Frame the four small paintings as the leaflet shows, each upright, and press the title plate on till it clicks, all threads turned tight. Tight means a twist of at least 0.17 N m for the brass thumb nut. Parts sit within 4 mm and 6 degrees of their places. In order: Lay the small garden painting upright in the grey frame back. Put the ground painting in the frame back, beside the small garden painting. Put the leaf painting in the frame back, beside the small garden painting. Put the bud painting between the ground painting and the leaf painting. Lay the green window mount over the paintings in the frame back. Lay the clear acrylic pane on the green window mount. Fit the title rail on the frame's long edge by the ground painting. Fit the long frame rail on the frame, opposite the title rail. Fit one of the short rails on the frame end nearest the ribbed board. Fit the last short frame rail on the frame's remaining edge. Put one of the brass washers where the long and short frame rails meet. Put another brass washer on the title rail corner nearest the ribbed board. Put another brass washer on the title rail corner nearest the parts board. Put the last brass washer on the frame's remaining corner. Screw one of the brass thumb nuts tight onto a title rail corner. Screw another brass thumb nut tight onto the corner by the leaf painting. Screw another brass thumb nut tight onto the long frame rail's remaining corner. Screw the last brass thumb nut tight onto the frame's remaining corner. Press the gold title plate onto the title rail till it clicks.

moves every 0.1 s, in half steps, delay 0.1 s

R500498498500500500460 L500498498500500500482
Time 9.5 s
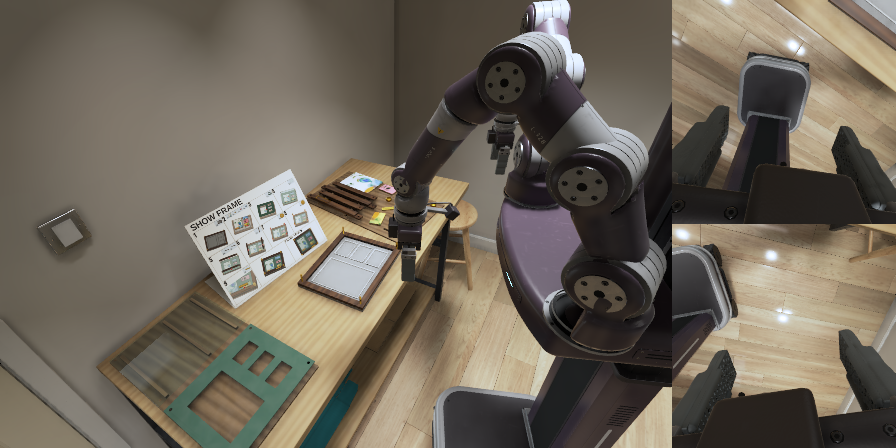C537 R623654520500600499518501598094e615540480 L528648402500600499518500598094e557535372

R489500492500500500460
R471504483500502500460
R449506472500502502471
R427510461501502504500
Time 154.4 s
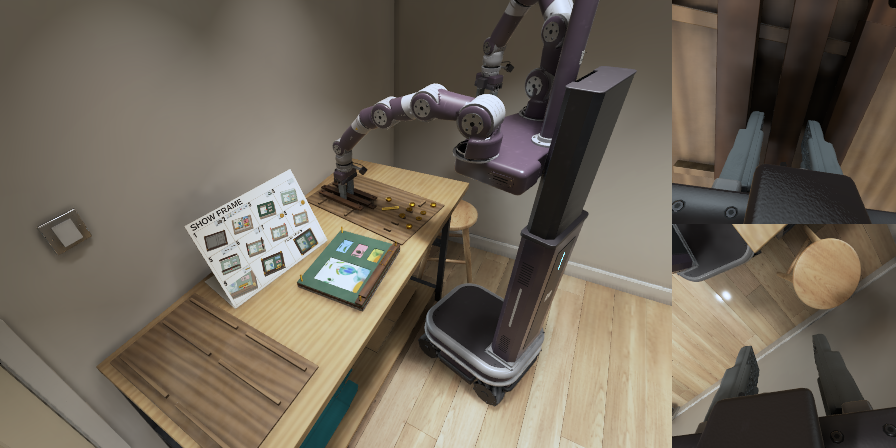C537 R641638613500600500451500587050e656526573 L492710576501600499567500575036e533607542

L502500498
hold
L502498498500500500480
hold
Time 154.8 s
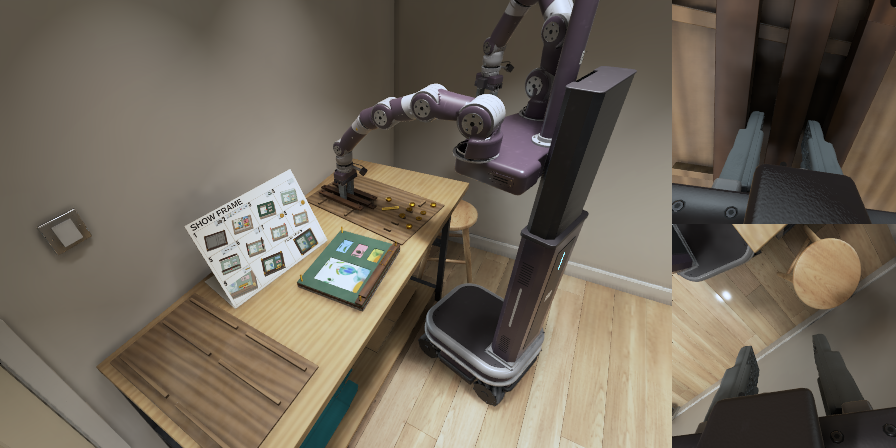C537 R641638613500600500451500587050e656526573 L492710576500600500567500575035e533607542

hold
hold
L500494500
L500476500
L501456496
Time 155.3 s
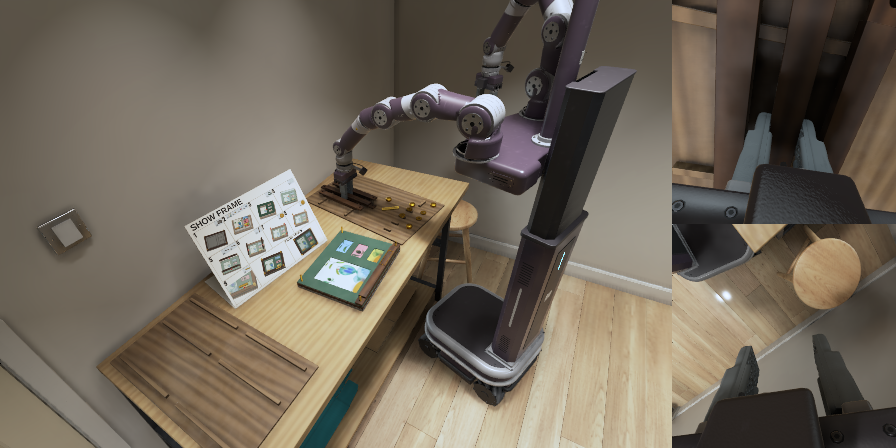C537 R641638614500600500451500587050e656526573 L492710576500600500567500575024e533607542

L505438479500508500500
L505430459500516500500
L507450432498524500500
L507480408498534498500
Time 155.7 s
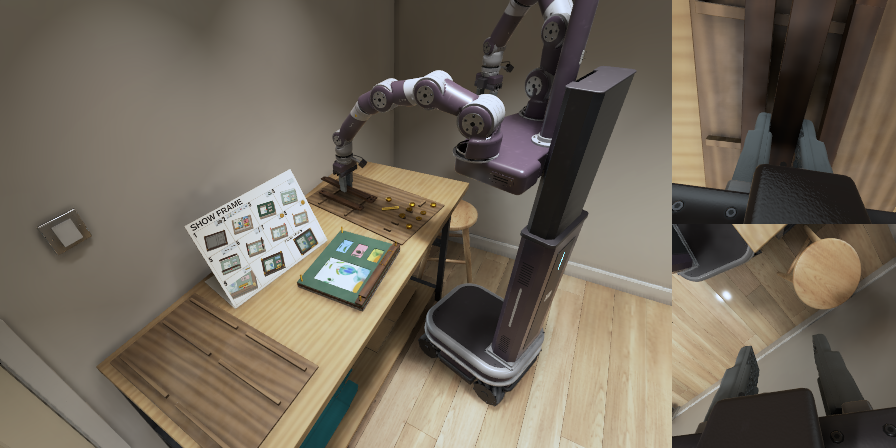C537 R641638614500600500451500587050e656526573 L492696571499600501573500569024e532592540

L507496397498538498500
L507500397498538498500
L507500397498538500500
L507498397498538500500
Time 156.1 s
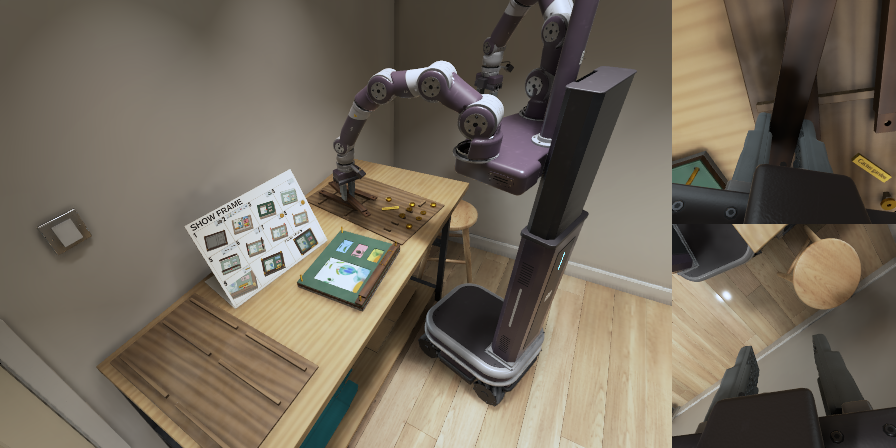C537 R640638613500600500451500587050e656526573 L494696549500600501589500545024e530582530

L505498398498538498500
L500498401498538500500
L484498403498538500500
L468500406498538500500
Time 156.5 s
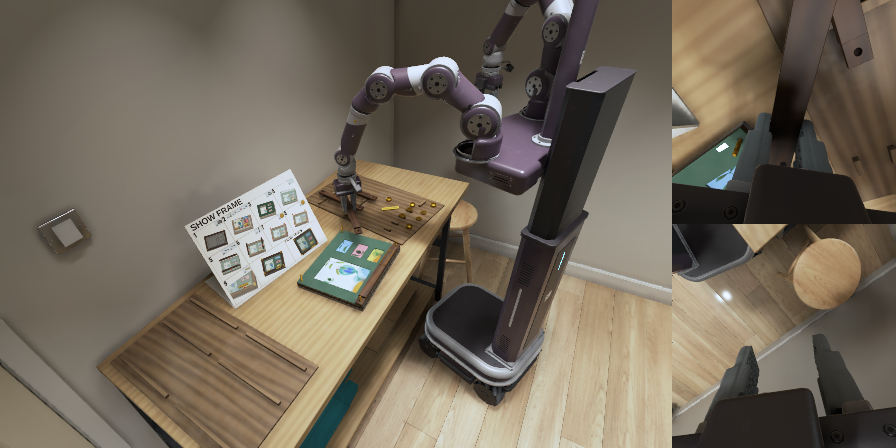C537 R641638613500600500451500587050e656526573 L494696530500600501598500521024e526577518

L457500410498538500500
L451498413498538500500
L451498411498538500500
L449498411498538502500
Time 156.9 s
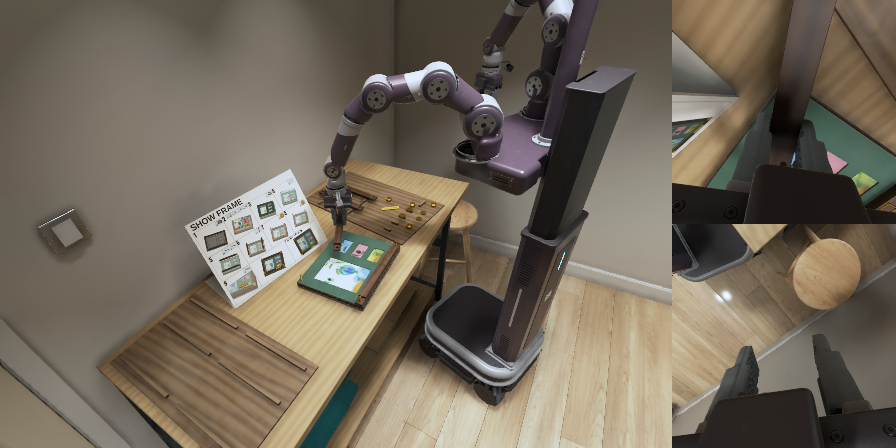C537 R640638613500600500451500587050e656526573 L484696508501600501599499488024e522578504

L451498415498538502500
L454498420498536502500
L460500432498530502500
L469504444498524500500
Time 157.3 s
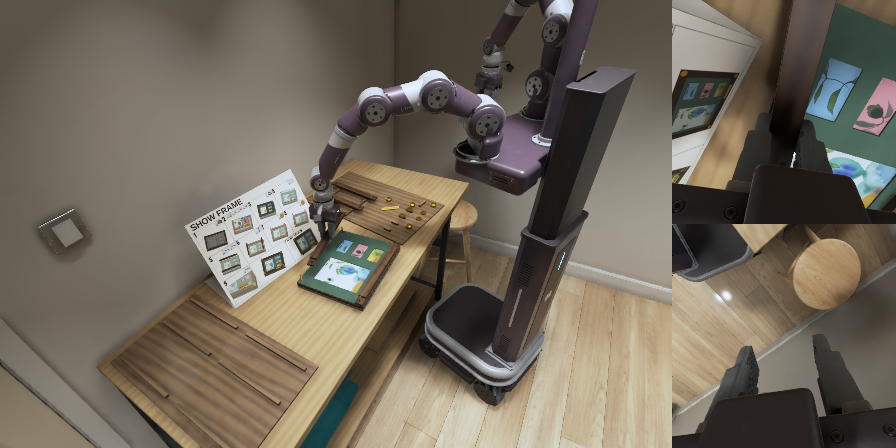C537 R640638613500600500451500587050e656526573 L473696490500600501592500462024e518583492

L480510463498516500500
L491514479498508502500
L497508492
L502502498
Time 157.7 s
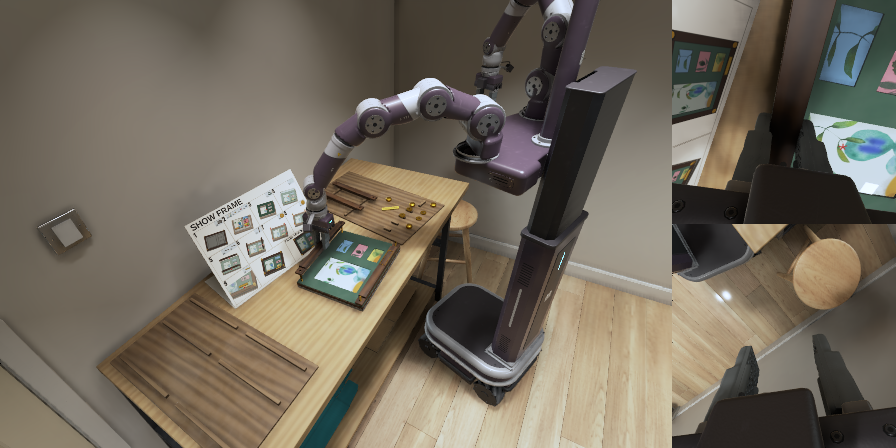C537 R640638613500600500451500587050e656526573 L469699483500600500588500452024e516589487

hold
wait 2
L502498502
L504504501500502500500
L504508501
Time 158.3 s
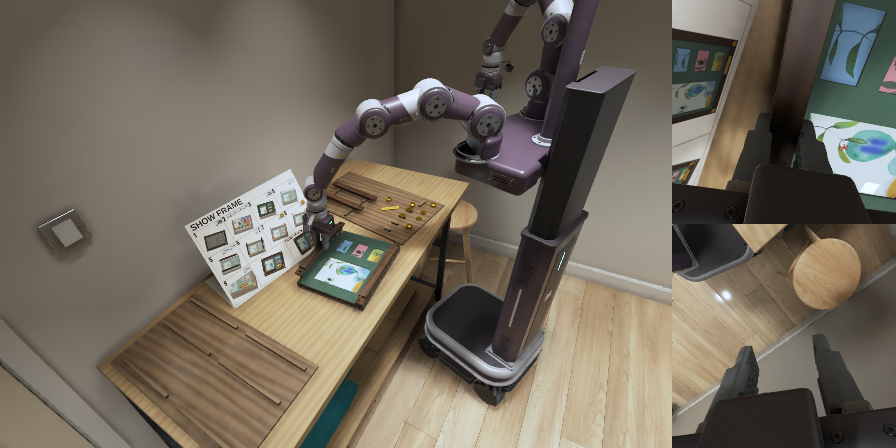C537 R640638613500600500451500587050e656526573 L469699483500600500588500452024e516590487

L504508501
L502506500
L502508500
L502510500
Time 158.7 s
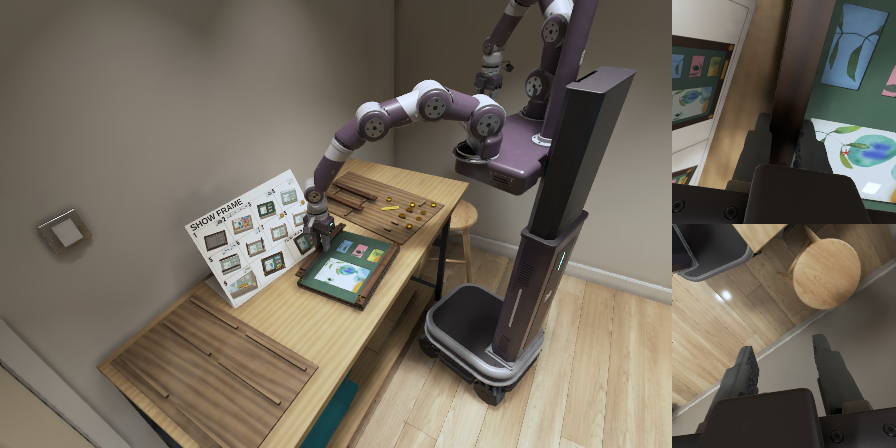C537 R640638613500600500451500587050e656526573 L469701484500600500587500451024e516592487

L502510500
L502508500
L502506500
L502506500
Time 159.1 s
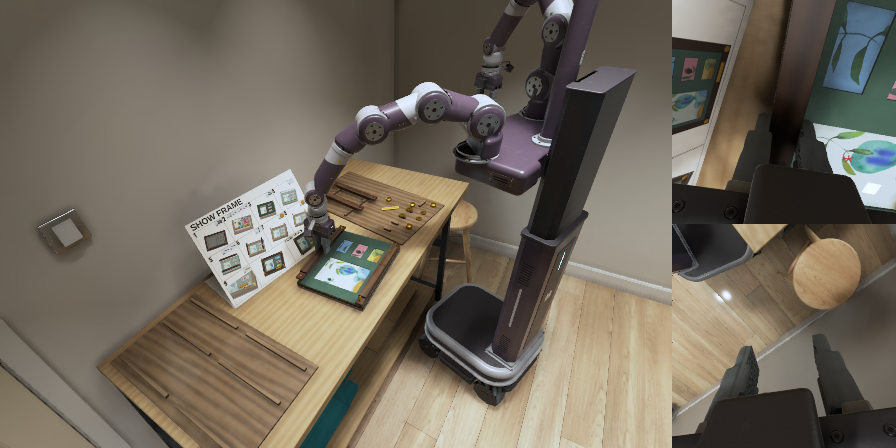C537 R640638613500600500451500587050e656526573 L469704483500600500587500451024e516594487

L502508502
L502508502
L502508500
L502508500
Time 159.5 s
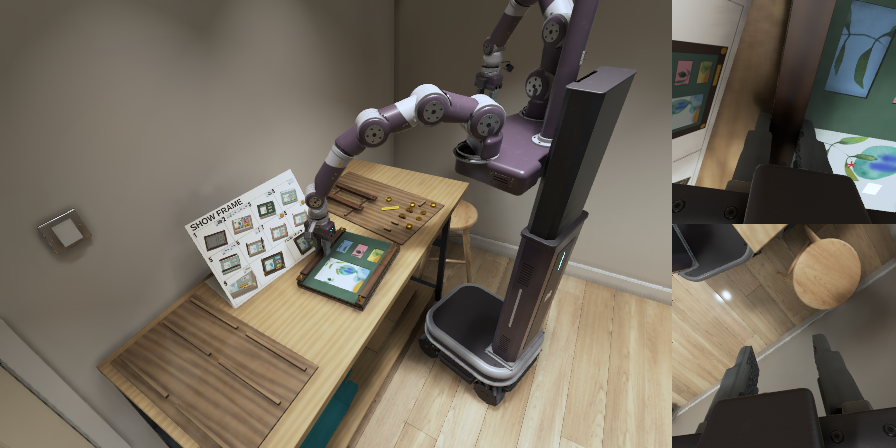C537 R640638613500600500451500587050e656526573 L469707483500600500587500451024e515597487

L500502502
L502498500
hold
hold
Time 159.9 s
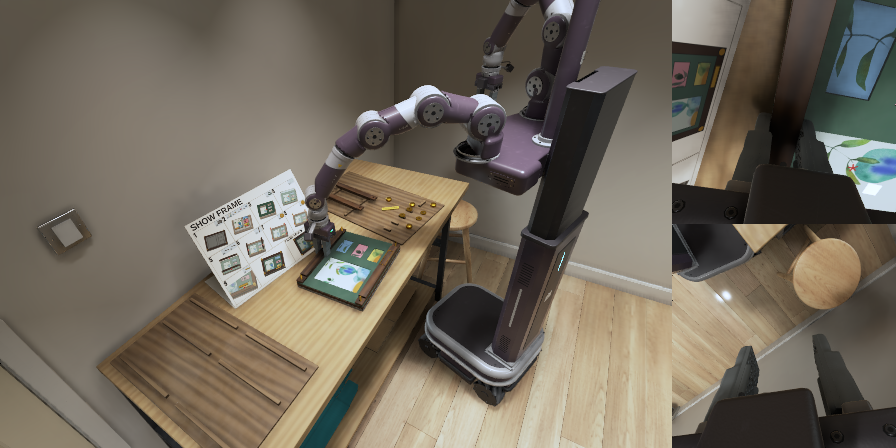C537 R640638613500600500451500587050e656526573 L469707483500600500587500451024e515598487

hold
hold
hold
L502500502500500500513
hold
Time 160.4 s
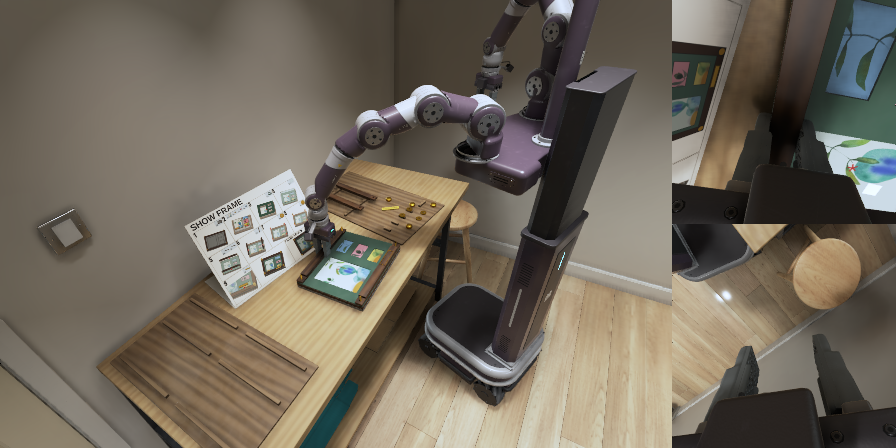C537 R640638613500600500451500587050e656526573 L469707483500600500587500451029e515597487

L502500500
L502498500
L502492500
L502474500
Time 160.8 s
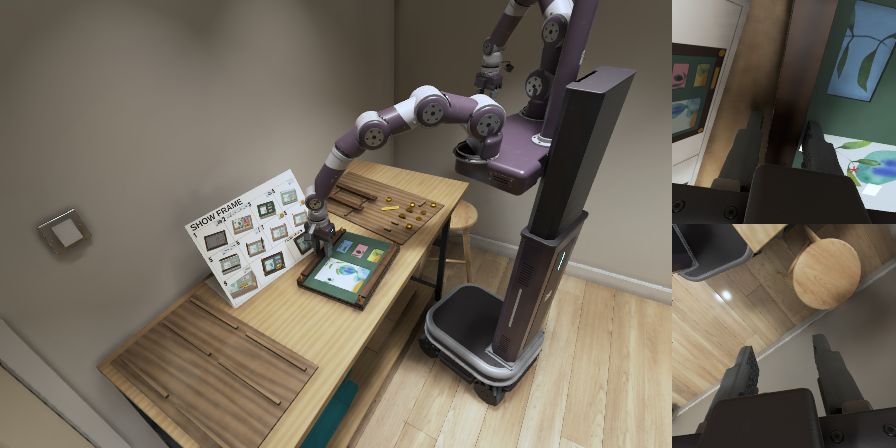C537 R640638613500600500451500587050e656526573 L469708484500600500587500451037e515598487

L507456507500498500500
L516444526500490500500
L526446546500480500500
L538468569500470500500
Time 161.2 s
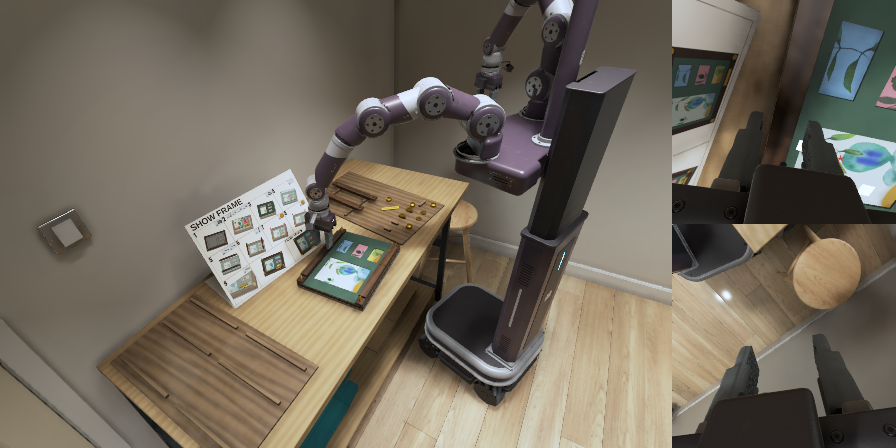C537 R640638613500600500451500587050e656526573 L471698487500600500590500456037e516589489

L544490582502464500500
L547498588502462500500
L547498588502462498500
L547498588502462498500
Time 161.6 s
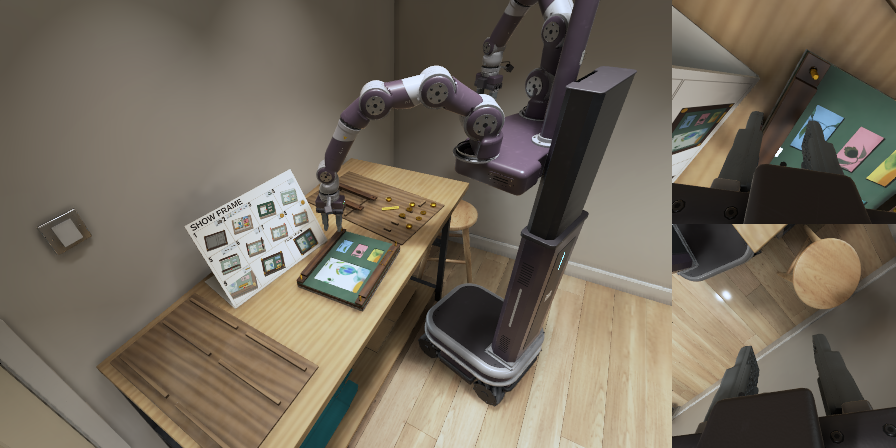C537 R640638613500600500451500587050e656526573 L480696505499600500598501482037e519581500

L547498588502462500500
L547498588502462500500
L547498588502462498500
L547500588502462498500
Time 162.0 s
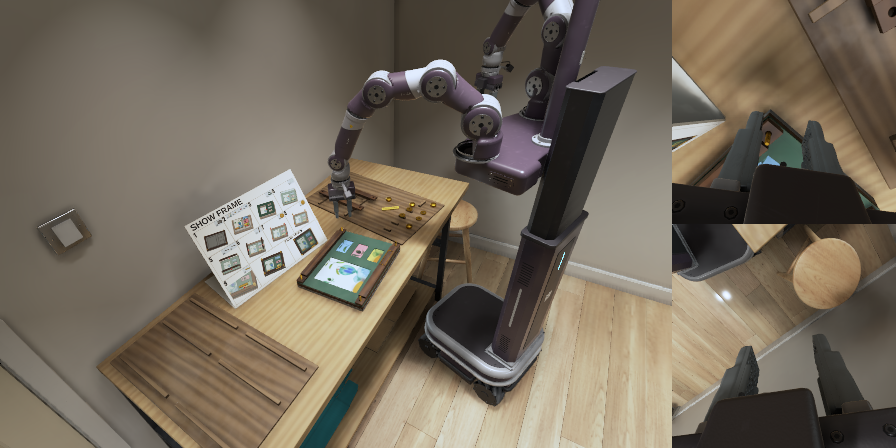C537 R640638613500600500451500587050e656526573 L490696525500600500599501512037e524578513

L545498588502462500500
L545498588502462500500
L547498586502462500500
L547498586502462500500
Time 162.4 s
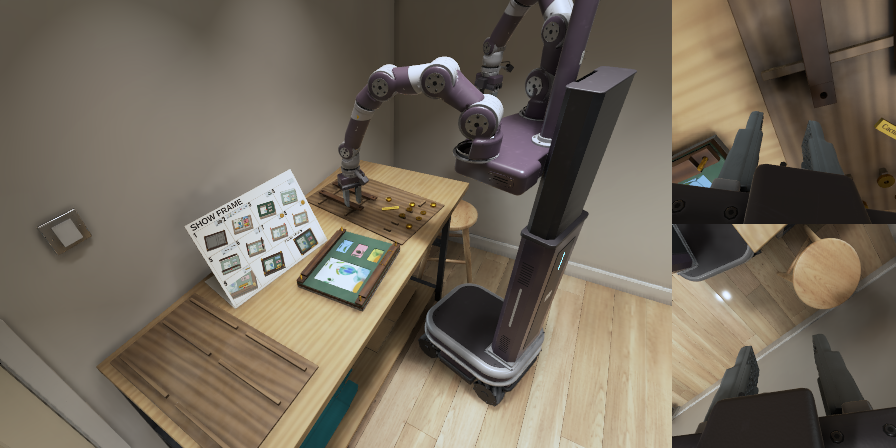C537 R640638613500600500451500587050e656526573 L499696544499600500592501540037e530578526

L547498586502464498500
L544500584502466498500
L539500577502466500500
L535502563502472500500
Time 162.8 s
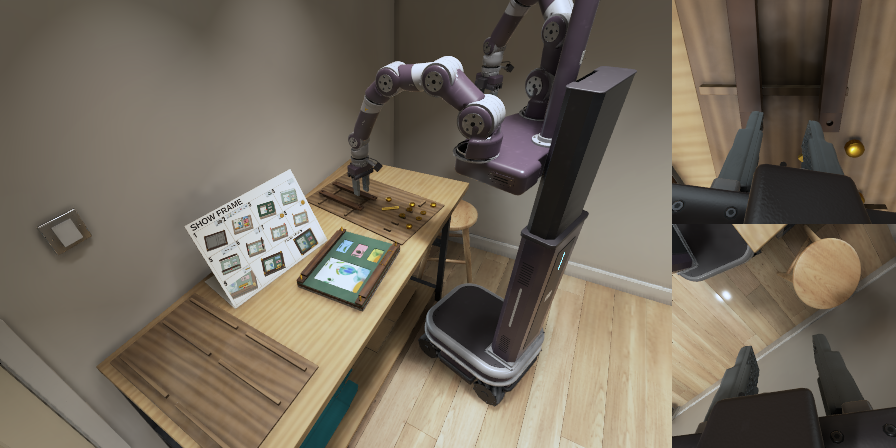C537 R641638614500600500451500587050e656526573 L508696562500600499577501563037e537579538

L527504550502478500500
L517510532502486500500
L509512517502494500500
hold
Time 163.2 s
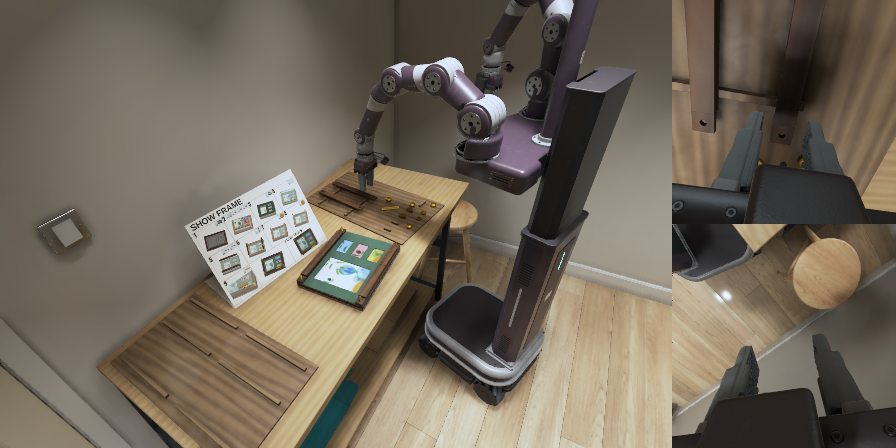C537 R641638614500600500451500587050e656526573 L513697572500600499568501574037e541582544

hold
hold
hold
hold
L489502510
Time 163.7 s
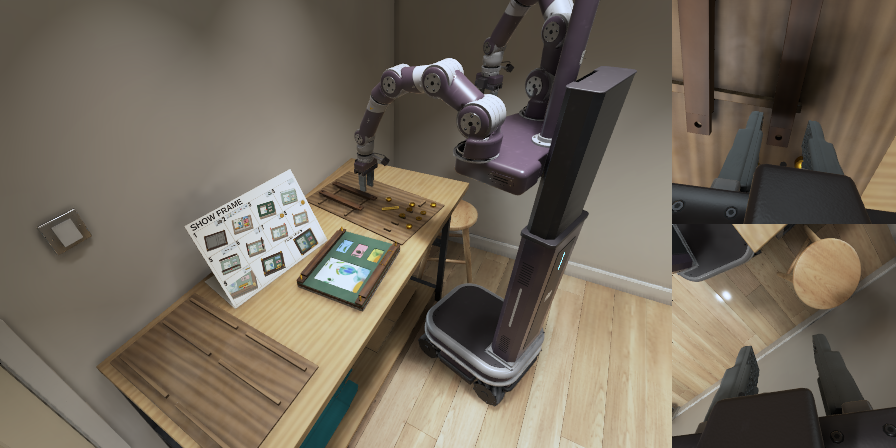C537 R641638614500600500451500587050e656526573 L513698572500600500567500574037e541583545

L477506522
L465512532
L454516540
L454518540
